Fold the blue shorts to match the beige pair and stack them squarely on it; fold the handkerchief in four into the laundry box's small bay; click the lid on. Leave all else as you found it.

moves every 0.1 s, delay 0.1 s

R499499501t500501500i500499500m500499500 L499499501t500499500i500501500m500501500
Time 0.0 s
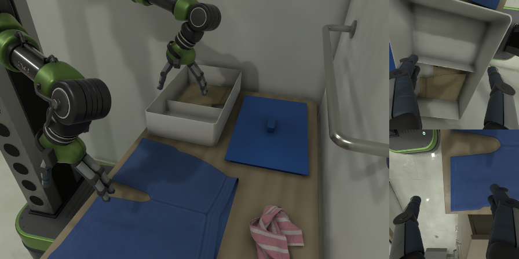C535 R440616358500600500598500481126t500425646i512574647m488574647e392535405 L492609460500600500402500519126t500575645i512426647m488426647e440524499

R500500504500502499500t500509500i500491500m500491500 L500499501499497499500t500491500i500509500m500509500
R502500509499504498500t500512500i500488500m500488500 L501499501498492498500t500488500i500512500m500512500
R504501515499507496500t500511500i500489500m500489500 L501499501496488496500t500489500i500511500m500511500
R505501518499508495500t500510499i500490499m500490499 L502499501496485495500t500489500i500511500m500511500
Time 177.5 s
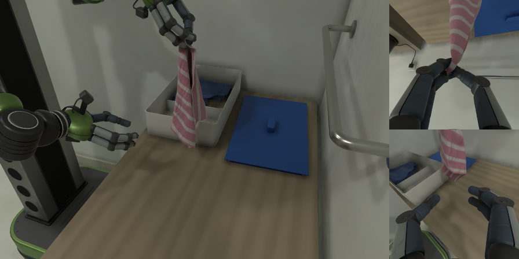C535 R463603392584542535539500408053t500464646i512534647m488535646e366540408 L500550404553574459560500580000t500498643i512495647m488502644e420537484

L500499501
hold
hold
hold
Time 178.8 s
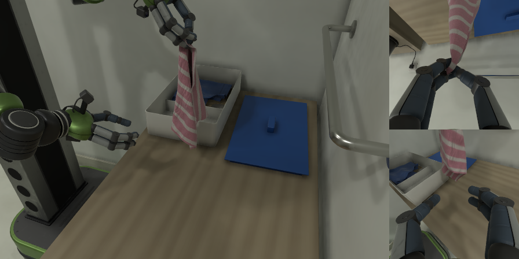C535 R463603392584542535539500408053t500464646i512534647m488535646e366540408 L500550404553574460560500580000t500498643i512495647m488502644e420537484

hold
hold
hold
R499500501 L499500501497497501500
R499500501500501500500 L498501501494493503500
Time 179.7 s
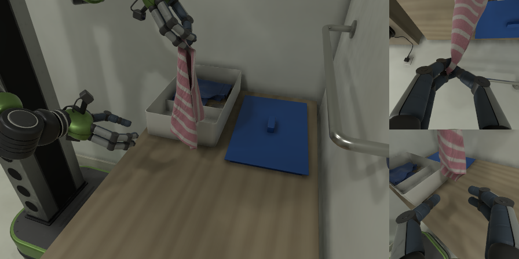C535 R463603392584542533536500407053t500464646i512534647m488535646e365540409 L500551404556572459548512587000t500498643i512495647m488502644e421536483

R499499501500503500500 L498501500489487505500
R500499501500504500500 L498501500489486505500
R499500502500504500500 L498501501488485505500
R499500502500504500500 L498501501488485506500
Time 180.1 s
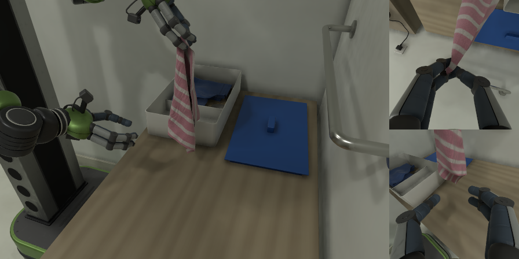C535 R463603392586542529532500405053t500464646i512534647m488535646e364540411 L500551404559569459532527591000t500498643i512494647m488502644e421536482

R499500501500503500500 L498502501487484506500
R499499501500503500500 L498501500487484506500
R499499501500503500500 L498502500487483506500
R499499501500504500500 L498501500487483506500
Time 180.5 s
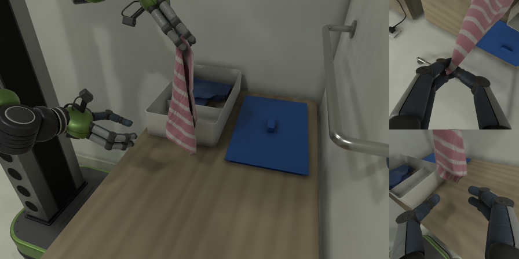C535 R462603392587543526528501404053t500464646i512534647m488535646e362539412 L499552404562567460512543590000t500498643i512494647m488502644e422536481

R500499501500504499500 L498502501486483506500
R499499502500504499500 L497501501486483506500
R499500502500504500500 L498501501486483506500
R499500502500504500500 L498501500486483507500
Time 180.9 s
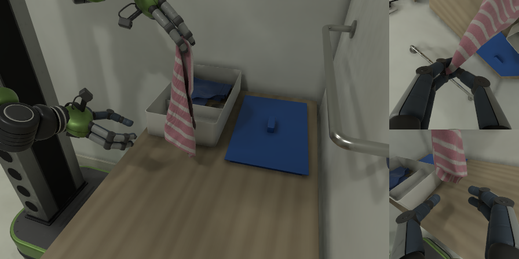C535 R462603392588542522524501403053t500464646i512534647m488535646e360539413 L499553403566565462491557582000t500498642i512494647m488502644e423535481

R500500501500504500500 L498501500486483507500
R500499501500504500500 L498501500486483507500
R499499501500504500500 L498501500486483507500
R499499502 L498501500486483507500
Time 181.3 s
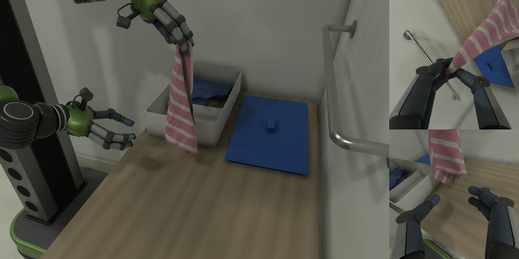C535 R463603392589542518519501402053t500464646i512534647m488535646e359539414 L499553403569564465470568567000t500498642i512494647m488502644e424535480

R499499502499503500500 L498501500486483507500
R500499502499503500500 L498501500486483507500
R499500502500504500500 L498501501487484507500
R499500502500504500500 L498501501487484507500
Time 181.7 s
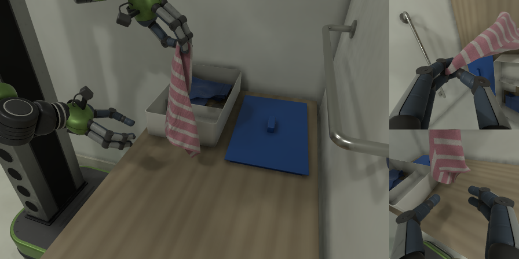C535 R463603392589543514515500401053t500464646i512534647m488535646e357538415 L498554403570564469453575547000t500497642i512494647m488502644e424535481

L498501500487485507500
R500499502500503500500 L498501500487485506500
R500499502500503500500 L498501500488485506500
R500499502500503500500 L498501501488485506500
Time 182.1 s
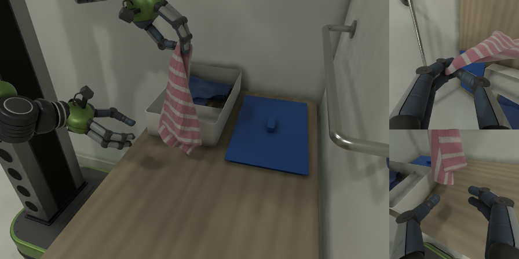C535 R463603393590543511511501401053t500464646i512534647m488535646e355538416 L498554403571565472440576525000t500497642i512494647m488502644e424535482

R500499502500503499500 L498500501489486506500
R499499502500503499500 L498500501489487506500
R499500502500503500500 L499500500489487505500
R499500502 L499501500490487505500
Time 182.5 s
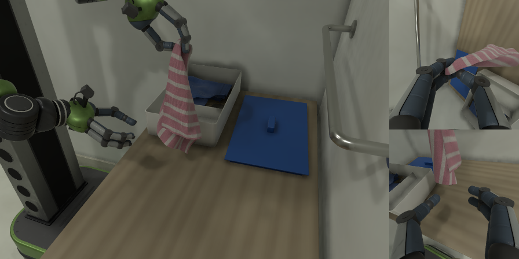C535 R463603393590542507508501400053t500464646i512534647m488535646e354537417 L497555403571566475433574504000t500497642i512494647m488502644e424536483

R500499502500502500500 L499500500490488505500
R500499502500502500500 L498500500491490504500
L498500501494493503500
hold
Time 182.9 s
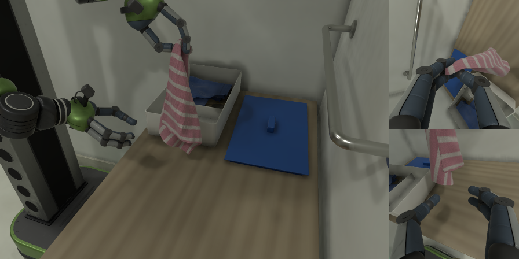C535 R463603393590543505506501400053t500464646i512534647m488535646e353537417 L497555402571567478430570487000t500497642i512495647m488502644e424536484

hold
hold
hold
hold
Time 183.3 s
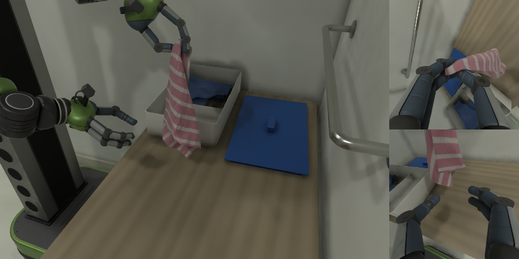C535 R463603393590543505506501400053t500464646i512534647m488535646e352537417 L497555403571567478430570486000t500497642i512494647m488502643e424536484

hold
hold
hold
hold
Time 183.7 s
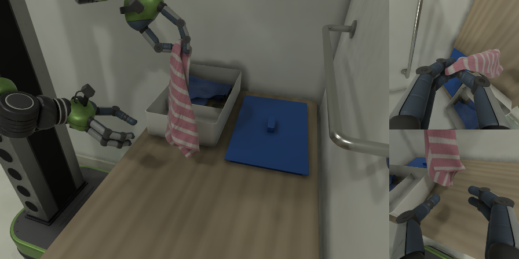C535 R463603393590543505506501400053t500464646i512534647m488535646e352537417 L497555403571567478430570486000t500497642i512494647m488502643e424536484

hold
hold
hold
hold
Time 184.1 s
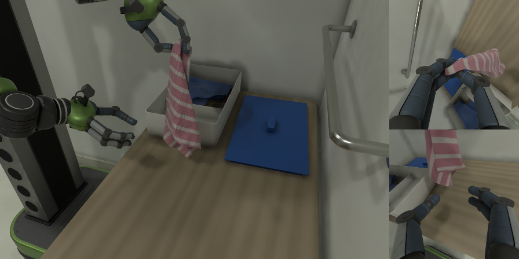C535 R463603393590543505506501400053t500464646i512534647m488535646e352537417 L497555403571567478430570486000t500497642i512494647m488502643e424536484

hold
hold
hold
hold
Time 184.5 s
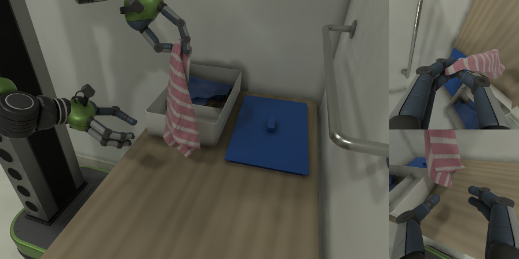C535 R463603393590543505506501400053t500464646i512534647m488535646e352537417 L497555403571567478430570486000t500497642i512494647m488502643e424536484

hold
hold
hold
hold
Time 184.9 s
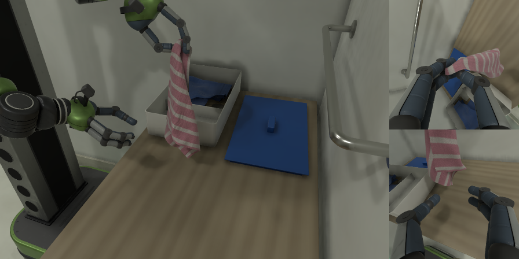C535 R463603393590543505506501400053t500464646i512534647m488535646e352537417 L497555403571567478430570486000t500497642i512494647m488502643e424536484

hold
hold
hold
hold
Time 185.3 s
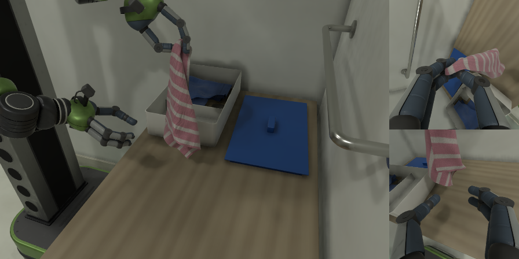C535 R463603393590543505506501400053t500464646i512534647m488535646e352537417 L497555403571567478430570486000t500497642i512494647m488502643e424536484

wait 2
R502502499496500497500t500505500i500495500m500495500
R504504497492500494500
R506506495488499491500t500505500i500495500m500495500
R507506495487499490500t500505500i500495500m500495500
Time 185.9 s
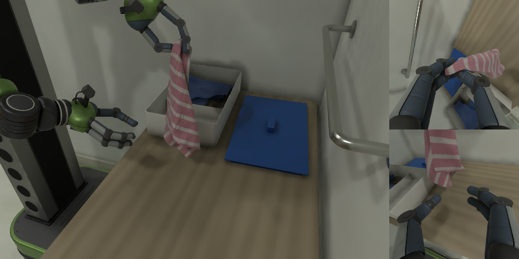C535 R464604392592539503506495400046t500468646i512531647m488531646e353537416 L497555403571567478430570486000t500497642i512494647m488502643e424536484

R509506495486499489500t500502500i500499500m500499500
R509506495485499489500t500509498i500493499m500493499
R510506495484498489500t500502500i500498500m500497500
R511506495483498488500t500509498i500493499m500493499
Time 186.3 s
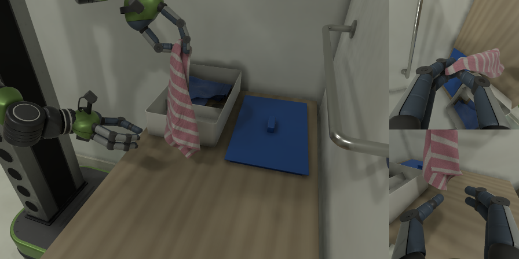C535 R467606390597526499505478403035t500474645i512526646m488526646e356538414 L497555403571567478430570486000t500497642i512494647m488502643e424536484

R511505495483498488500t500498501i500500501m500500501
R512504495483499487500
R512504496482499487500i500502500
R513503497482500487500
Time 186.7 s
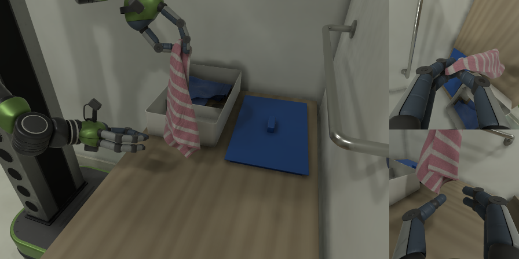C535 R472607388599510497502458409033t500474645i512525647m488525647e361539410 L497555403571567478430570486000t500497642i512494647m488502643e424536484

R514502498482502488500m500501500
R514501498482503489500i500501500
R514501499482504489500
R514501499482504490500
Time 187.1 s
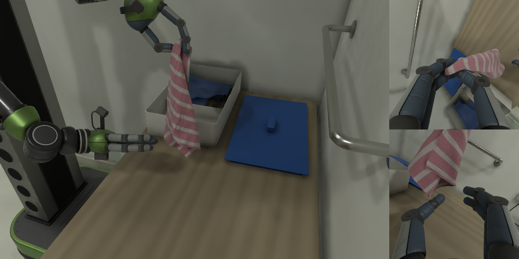C535 R477608387600494495492440420035t500473646i512525646m488526647e367540406 L497555403571567478430570486000t500497642i512494647m488502643e424536484

R514501499483504491500
R515500500485504492500
R517498500489503493500
R518496501492503495500
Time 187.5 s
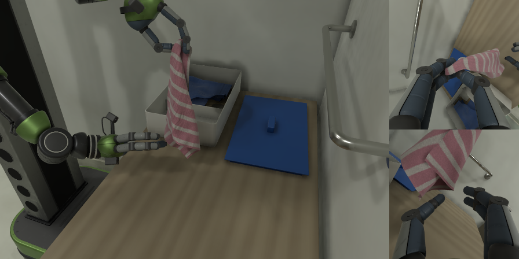C535 R482608387598481492481427434035t500473646i512526646m488526647e373540402 L497555403571567478430570486000t500497642i512494647m488502643e424536484

R518494501494502497500
R517494502495502497500
R511495502
R506497502498501499500
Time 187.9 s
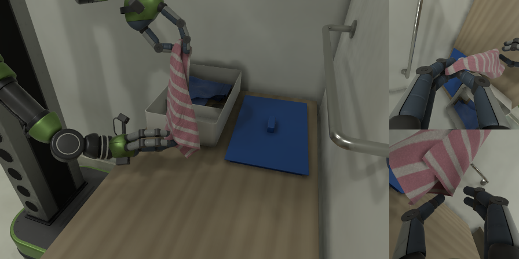C535 R488606387597476491476424440035t500473646i512526646m488526647e378540400 L497555403571567478430570486000t500497642i512494647m488502643e424536484

hold
hold
hold
R500496501
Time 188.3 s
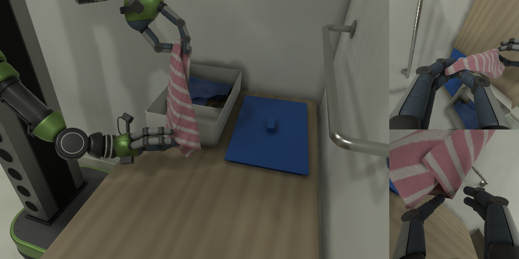C535 R489606387597475491475423441035t500473646i512526646m488526647e378540400 L497555403571567478430570486000t500497642i512494647m488502643e424536484

R501493501
R502490501
R502489502
R502488501
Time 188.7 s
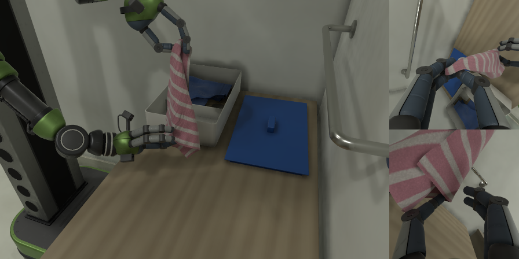C535 R490603387597476491475423441035t500473646i512526646m488526647e376540401 L497555403571567478430570486000t500497642i512494647m488502643e424536484

R500488501
R499488501502500500500
R498487500503500499500
R496487500505501498500
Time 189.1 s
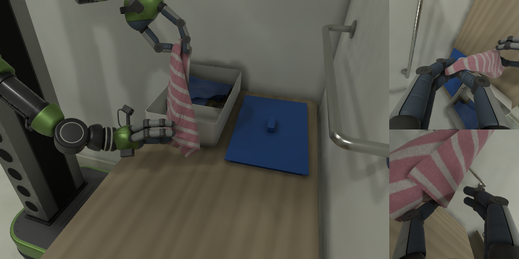C535 R490599387597476491475424440035t500473646i512526646m488526647e372540402 L497555403571567478430570486000t500497642i512494647m488502643e424536484

R494488499506501497500
R493490500506502497500
R492493501507502498500
R491495503507502498500
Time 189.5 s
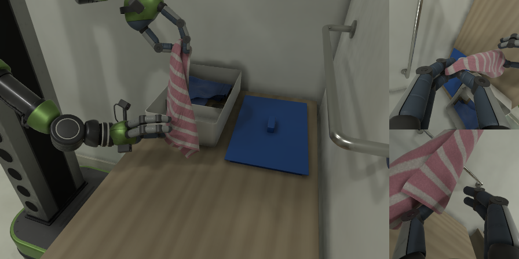C535 R488596387596474487472430435035t500473646i512526646m488526647e369540404 L497555403571567478430570486000t500497642i512494647m488502643e424536484

R490496503507502497500
R489497504507502497500
R488497504507502498500
R488497504506501498500
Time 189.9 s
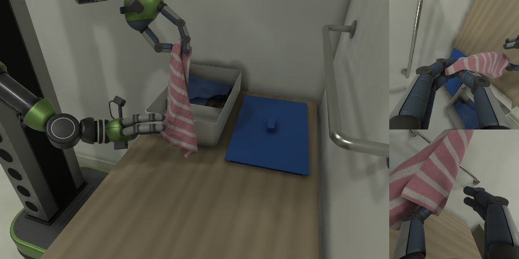C535 R485595388595473482469437429035t500473646i512526646m488526647e366540404 L497555403571567478430570486000t500497642i512494647m488502643e424536484

R488498503505501498500
hold
hold
hold
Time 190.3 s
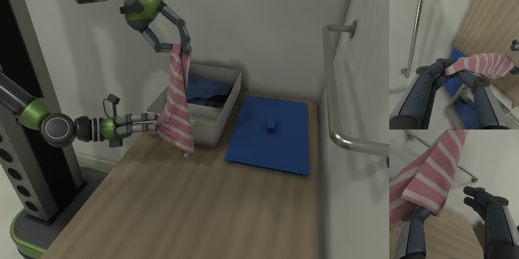C535 R482595388594473480467440427035t500473646i512526646m488526647e364540405 L497555403571567478430570486000t500497642i512494647m488502643e424536484

R499499501
hold
hold
hold
R495499501500499497500
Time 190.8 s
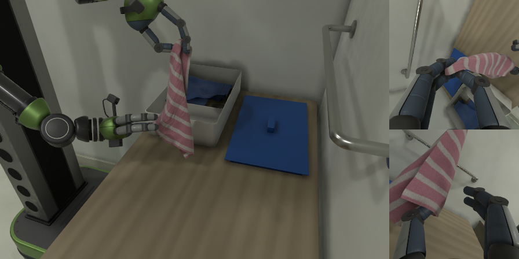C535 R482595388594473480467440427035t500473646i512526646m488526647e364540405 L497555403571567478430570486000t500497642i512494647m488502643e424536484

R491498502500498494500
R486497502499497492500
R484496502498496491500
R482495502498496491500
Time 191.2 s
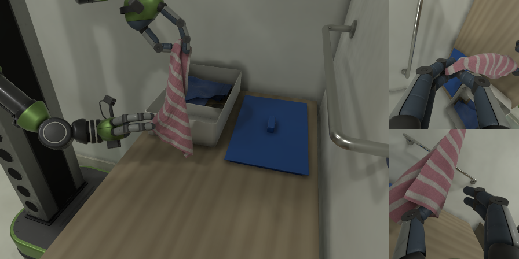C535 R479594389593466482465442426035t500473646i512526646m488526647e365540405 L497555403571567478430570486000t500497642i512494647m488502643e424536484

R482494502498497491500
R482493502499498492500
R483493502499498493500
R484493502499498494500
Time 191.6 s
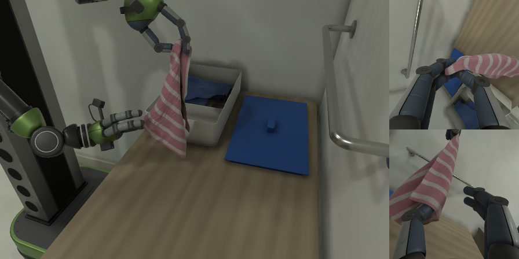C535 R473592389589457486462445426035t500473646i512526646m488526647e365540406 L497555403571567478430570486000t500497642i512494647m488502643e424536484

R486494502499498494500
R491495502
hold
hold
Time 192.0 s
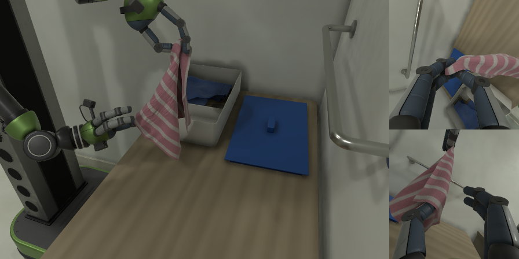C535 R468590389587452489460447425035t500473646i512526646m488526647e365540406 L497555403571567478430570486000t500497642i512494647m488502643e424536484

hold
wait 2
R499501502t500505500i500495500m500494500
R499502503
R500502504t500505500m500494500
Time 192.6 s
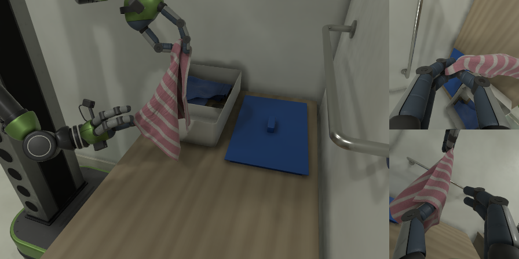C535 R468590389587451488460447425031t500475646i512524646m488524647e365540406 L497555403571567478430570486000t500497642i512494647m488502643e424536484

R500502504t500505500i500495500m500494500
R500502504t500505500i500496500m500494500
R499503504t500505500i500496500m500494500
R499503504t500505500i500495500m500494500
